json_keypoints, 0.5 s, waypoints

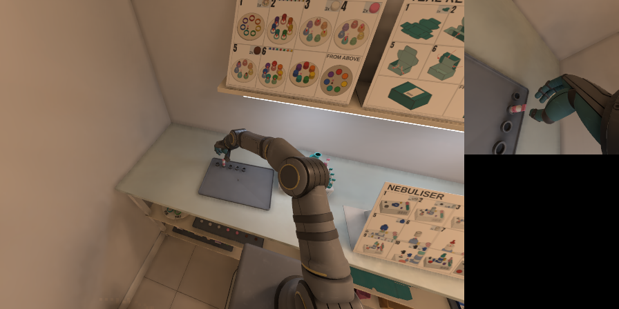R 535 390 100, 16 -6 -99, 35 94 0, 22, tips 12 22 104, 20 57 105, 6 57 105. Base. Head 17 49. Camera 15 183 733, 63 19 -75, 29 -96 0
{"arm": {"points": [516.2, 397.7, 218.6, 527.8, 370.5, 100.4, 542.5, 409.8, 100.3], "thumb": [12.3, 22.2, 104.1], "index": [20.3, 56.7, 105.2], "middle": [5.5, 56.8, 105.5]}, "base": [0.0, 0.0, 0.000], "head": [0.299, 0.849]}

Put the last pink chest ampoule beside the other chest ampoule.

{"arm": {"points": [514.7, 395.4, 161.9, 526.8, 368.4, 43.7, 541.3, 408.1, 43.7], "thumb": [12.4, 21.3, 104.7], "middle": [5.5, 57.3, 105.4]}, "base": [0.0, -0.2, 0.000]}
